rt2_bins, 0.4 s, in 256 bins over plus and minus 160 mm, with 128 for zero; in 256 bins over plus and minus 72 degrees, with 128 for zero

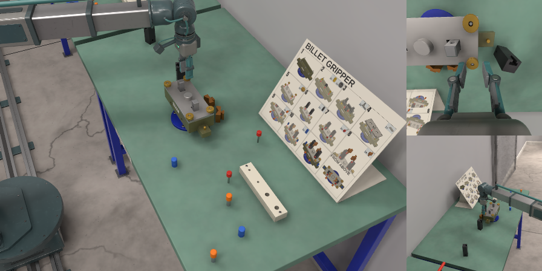R 751 -277 129, 0 0 -100, 0 100 0, 31. Base. Camera 273 -1321 1027, 32 61 -73, 89 -46 0

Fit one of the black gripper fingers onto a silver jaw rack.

0 131 187 143 128 128 162 163 128 128 128
